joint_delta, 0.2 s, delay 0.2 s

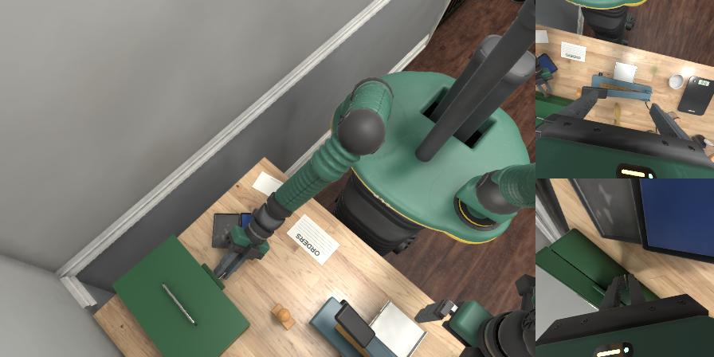R joints -25 46 -25 118 -4 -36 -31, 653 -190 38, 83 -4 -56, -42 61 -67, 18. L joints 7 18 0 57 0 105 -7, 476 249 397, 0 0 -100, 0 100 0, 110. Torso joints 756. Base. Camera 700 28 1086, -30 -28 -91, -70 72 0

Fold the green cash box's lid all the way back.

R544485552500528506591510 L499500500500500500501500 B500500500
